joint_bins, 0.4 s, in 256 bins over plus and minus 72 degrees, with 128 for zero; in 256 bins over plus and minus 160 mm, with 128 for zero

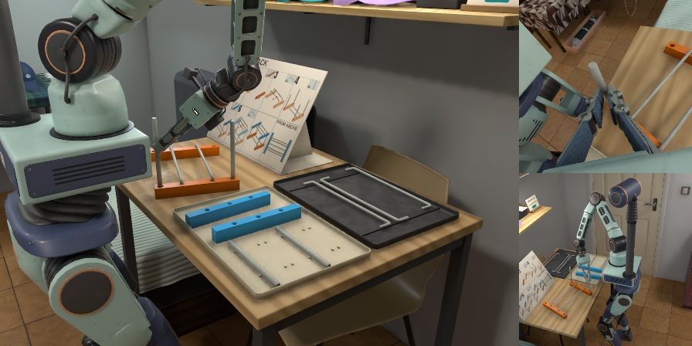R joints 45 45 43 137 9 42 -139, 222 137 142, -45 59 -67, 79 61 0, 11. Torso joints 397. Base. Camera -189 -873 498, 52 77 -37, 83 -56 0

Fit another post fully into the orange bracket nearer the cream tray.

127 131 126 127 127 126 128 0 128 128 128 128
